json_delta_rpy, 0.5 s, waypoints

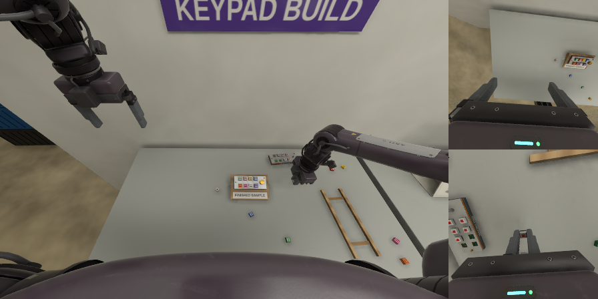R 449 -327 65, 0 0 -100, -100 -4 0, 15. L 432 275 432, 0 0 -100, 0 -100 0, 110. Base. Head 0 51. Camera 131 -1 695, 62 0 -78, 0 -100 0

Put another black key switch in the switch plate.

{"right": {"position": {"x": 112.1, "y": 15.6, "z": -1.1}, "rotation": {"roll": 0.1, "pitch": -0.1, "yaw": 1.9}, "grip": 0.00}, "left": {"position": {"x": 0.4, "y": 0.2, "z": -0.5}, "rotation": {"roll": -0.1, "pitch": 0.0, "yaw": 0.0}}, "base": {"forward": -0.1, "left": -0.1, "turn_left": 0.0}}
